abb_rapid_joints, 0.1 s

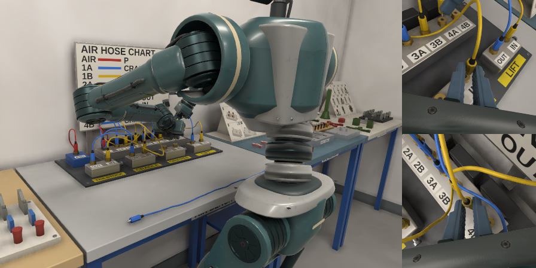R joints 78 35 -96 65 110 -46 -42, 626 -158 91, 28 49 -83, 87 -49 0, 13. L joints 65 24 -95 96 30 -29 44, 501 -85 89, 46 -68 -56, -82 -57 2, 12. Torso joints 424. Base. Camera -397 653 408, 69 -68 -25, -69 -72 6
T_ROB_R: MoveAbsJ [78.4,34.9,-95.9,64.6,109.6,-46.4,-42.0], vmax, fine, tool0;
T_ROB_R: g_MoveTo 12.5;
T_ROB_L: MoveAbsJ [65.1,23.7,-94.6,95.7,30.4,-29.0,44.1], vmax, fine, tool0;
T_ROB_L: g_MoveTo 12.2;
Set_torso [424.0];
Set_base [0.0,0.0,0.0];

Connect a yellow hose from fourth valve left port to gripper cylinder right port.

T_ROB_R: g_MoveTo 0.0;
T_ROB_L: MoveAbsJ [62.4,24.5,-93.0,95.5,24.5,-26.1,46.4], vmax, fine, tool0;
T_ROB_L: g_MoveTo 0.2;
Set_base [-0.1,0.0,0.0];
